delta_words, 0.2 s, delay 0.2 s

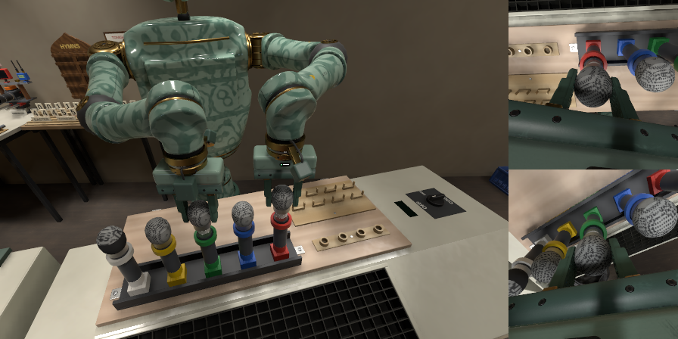R -119 330 316, -1 100 -2, 100 1 -2, 45. L 46 332 356, 0 100 0, -100 0 3, 45. Base. Camera 523, -2 58 82, 100 4 0

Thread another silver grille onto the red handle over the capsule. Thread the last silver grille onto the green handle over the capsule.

R down 11 close 10 L down 11 away 1 close 10 B500500500
